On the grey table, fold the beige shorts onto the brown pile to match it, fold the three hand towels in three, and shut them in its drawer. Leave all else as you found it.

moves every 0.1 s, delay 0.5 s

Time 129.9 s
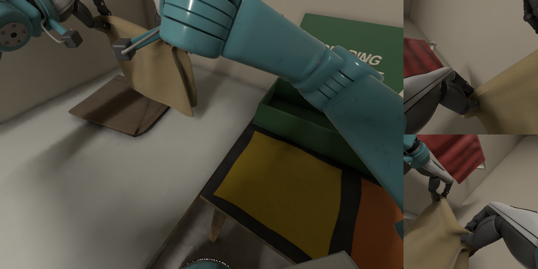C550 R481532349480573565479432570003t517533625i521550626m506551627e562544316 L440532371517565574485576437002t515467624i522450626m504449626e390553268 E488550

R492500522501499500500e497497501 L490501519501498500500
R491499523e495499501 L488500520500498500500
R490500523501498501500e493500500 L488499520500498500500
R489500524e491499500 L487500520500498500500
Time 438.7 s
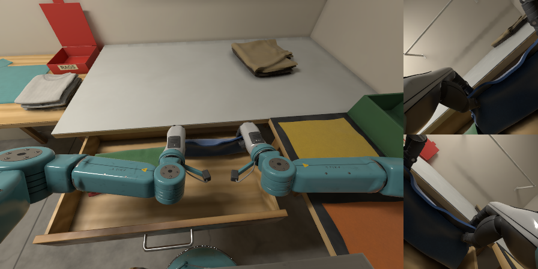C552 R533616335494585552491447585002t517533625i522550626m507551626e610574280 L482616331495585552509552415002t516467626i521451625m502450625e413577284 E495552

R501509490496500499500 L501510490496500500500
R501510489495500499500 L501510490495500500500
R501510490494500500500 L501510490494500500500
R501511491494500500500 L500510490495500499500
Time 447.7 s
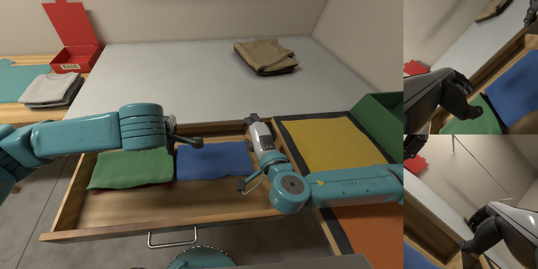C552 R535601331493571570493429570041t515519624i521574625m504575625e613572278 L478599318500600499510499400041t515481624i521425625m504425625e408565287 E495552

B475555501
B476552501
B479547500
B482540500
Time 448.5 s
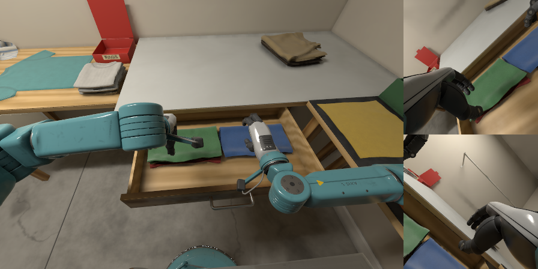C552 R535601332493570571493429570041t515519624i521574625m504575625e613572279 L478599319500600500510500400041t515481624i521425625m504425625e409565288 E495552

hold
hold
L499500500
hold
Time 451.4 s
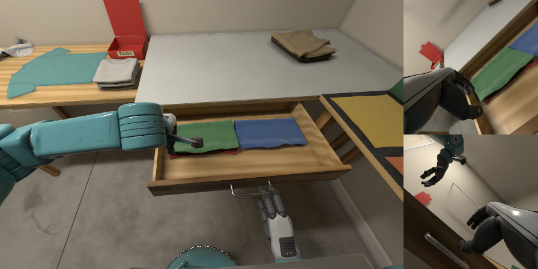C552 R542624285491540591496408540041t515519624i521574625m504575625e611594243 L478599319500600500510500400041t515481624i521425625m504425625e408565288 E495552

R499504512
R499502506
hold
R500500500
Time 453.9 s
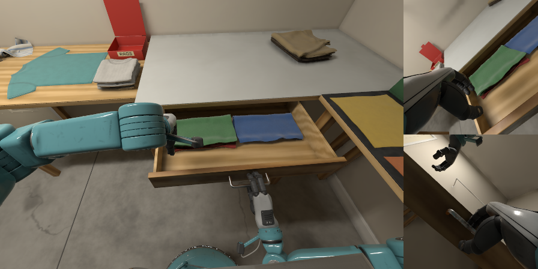C552 R540634307491540591496408540039t515519624i521573625m504574625e606597252 L478599319500600500510500400041t515481624i521425625m504425625e408565288 E495552

R498500523i500504500
R498500522i500504501
R498500522
R498500522
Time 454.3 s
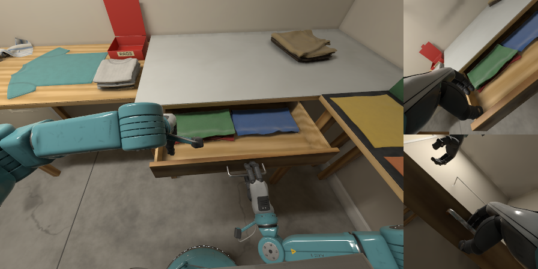C552 R540634315491540591496408540039t515519624i521573625m504574625e605597256 L478599319500600500510500400041t515481624i521425625m504425625e408565288 E495552

R498500522
R498500522i500504500
R498500522e494498512
R498500522i500505500
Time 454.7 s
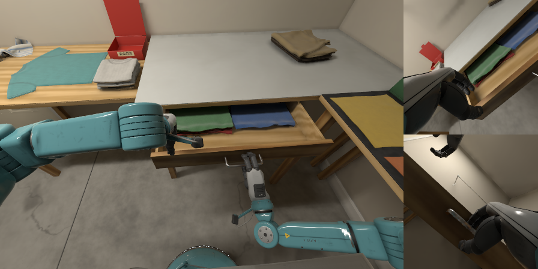C552 R539634325491540591496409540040t515519624i521573625m504574625e603597259 L478599319500600500510500400041t515481624i521425625m504425625e409565288 E495552

R498500522
R498500522i500505501
R498500522
R498499522i500505501
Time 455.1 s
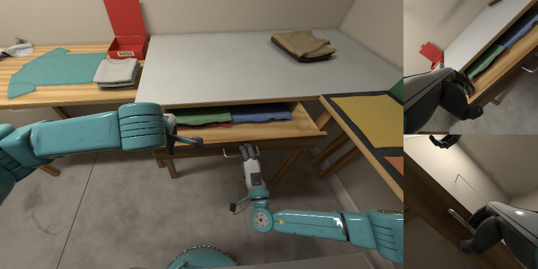C552 R538634333491540591496409540040t515519624i521573625m504574625e600596263 L478599319500600500510500400041t515481624i521425625m504425625e408565288 E495552

R498499522
R499500522
R499500522
R498500522
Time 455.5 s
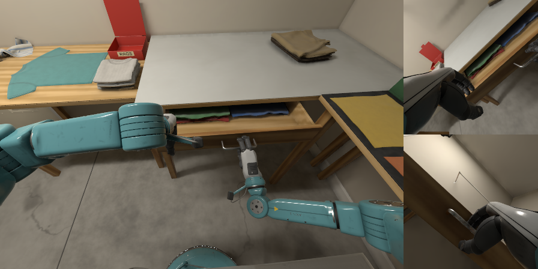C552 R537634343491540591496409540040t515519624i521574625m504574625e597596267 L478599319500600500510500400041t515481624i521425625m504425625e408565288 E495552

R498500522
R498500522e490497513
R498500522
R498500522
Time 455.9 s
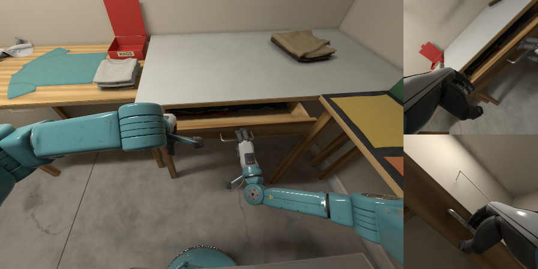C552 R536634352491540591496408540040t515519624i521574626m504574625e594596271 L478599319500600500510500400041t515481624i521425625m504425625e408565288 E495552

R499500520
R499500518
R499500515i500504500
R499500513
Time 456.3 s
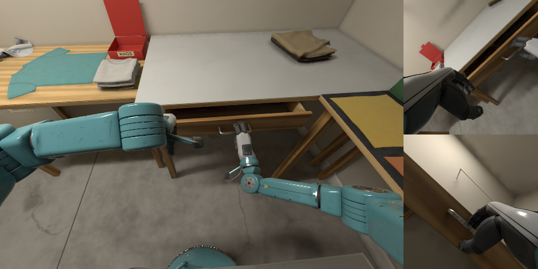C552 R535634362491540591496408540040t515519624i521575626m504574625e590596276 L478599319500600500510500400041t515481624i521425625m504425625e408565288 E495552

R499500510
R499500507i500503500
R500500504
hold
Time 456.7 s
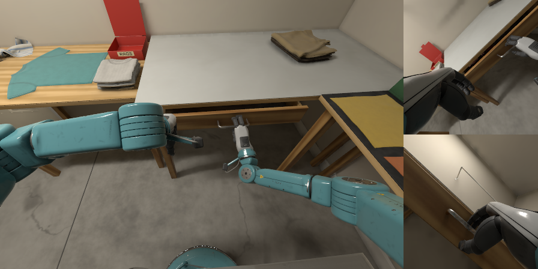C552 R535634369491540591496408540040t515519624i521575626m504574625e586595279 L478599319500600500510500400041t515481624i521425625m504425625e409565288 E495552

hold
R499501504
R499501507i500503501
R499500508
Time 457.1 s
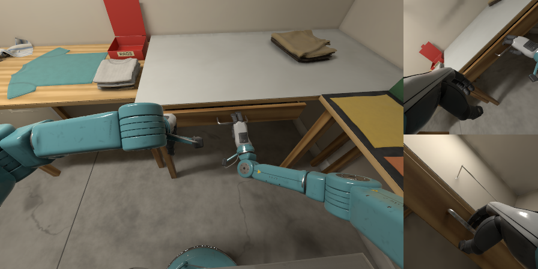C552 R534634372491540591496409540041t515519624i521575625m504574625e584595280 L478599319500600500510500400041t515481624i521425625m504425625e409565288 E495552

R499500508
R499500508i500502500
R499500508
R499500508
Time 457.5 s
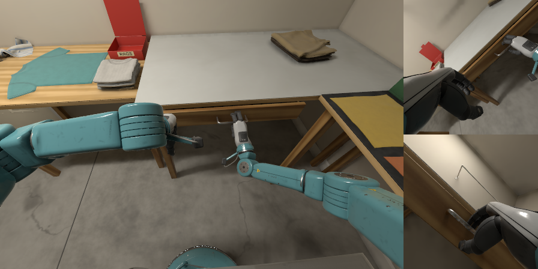C552 R534634374491540591496409540041t515519624i521575625m504574625e582595281 L478599319500600500510500400041t515481624i521425625m504425625e408565288 E495552

R499501508i501502500
R500501505
hold
hold
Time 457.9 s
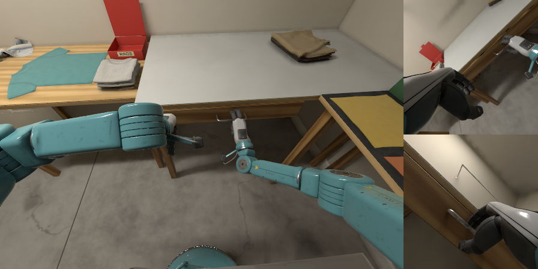C552 R534634377491540591496409540040t515519624i521575625m504574625e580595283 L478599319500600500510500400041t515481624i521425625m504425625e408565288 E495552

hold
R499500503
R499500504i500501501
R499500504
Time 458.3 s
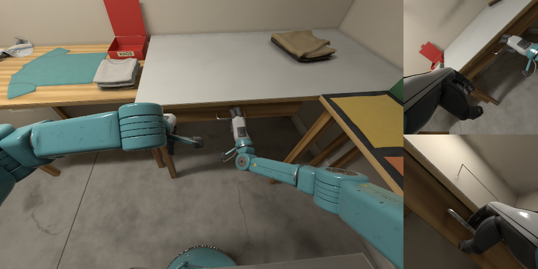C552 R534634379491540591496409540041t515519624i522575625m504574625e579594283 L478599319500600500510500400041t515481624i521425625m504425625e408565288 E495552

hold
Ri500501500
hold
hold
R500501503i499501500
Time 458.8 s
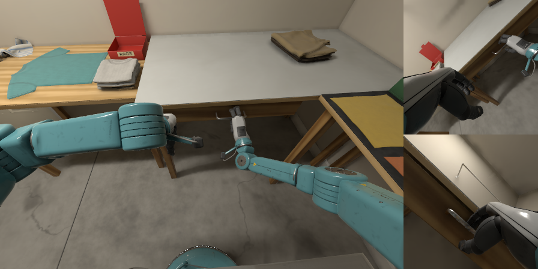C552 R533634380491540591496409540040t515519624i521575626m504574625e578594284 L478599319500600500510500400041t515481624i521425625m504425625e408565288 E495552

R500501504
hold
Ri500501500
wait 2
R501498491
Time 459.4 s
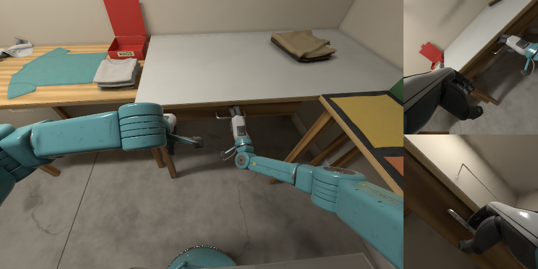C552 R533634381491540591496408540040t515519624i521574625m504574625e577594284 L478599319500600500510500400041t515481624i521425625m504425625e408565288 E495552

R502496480
R503494474i501500500
R503494473i500499500
R503495473e520499490
R502495475
R501497485
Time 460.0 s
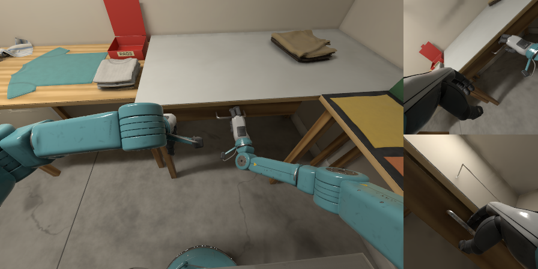C552 R534633376491541591496409540041t515519624i521575625m504574625e581594282 L478599319500600500510500400041t515481624i521425625m504425625e408565287 E495552

hold
R500500500
hold
R500499499t500497500i500503500m500503500 Lt500503500i500497500m500497500
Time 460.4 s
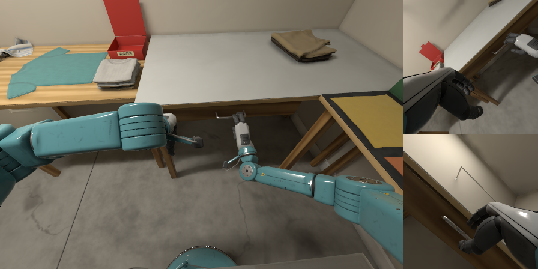C552 R535630365491541591496409541040t515519624i521574625m504574625e590594277 L478599319500600500510500400041t515481624i521425625m504425625e408565288 E495552

R500497494497500500500t500492500i500509500m500509500 L498500499t500509500i500491500m500491500
R501493488495500500500t500486500i500514500m500514500 L495499499t500514500i500486500m500486500
R503489483493500499500t500483500i500517500m500517500 L492498498t500517500i500483500m500483500
R503487479490500499500t500482500i500516500m500517500 L490498498t500517500i500485500m500483500
R503484475488500499500i500512500 L488499498i500489500
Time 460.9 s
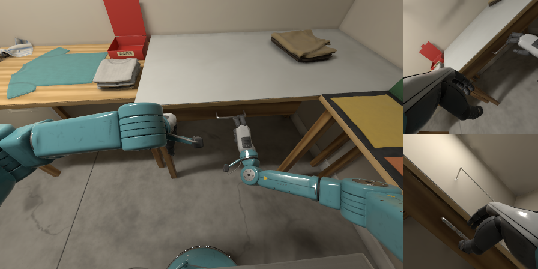C552 R535630364491541591496409540041t515519624i521575625m504575625e591594277 L478599319500600500510500400041t515481624i521425625m504425625e408565288 E495552

R503482473487500499500i500506500e525484493 L487498498
R503481474486500499500 L486498498
R502481477485500499500 L485498498
R502481479484500498500 L485499498500501500500
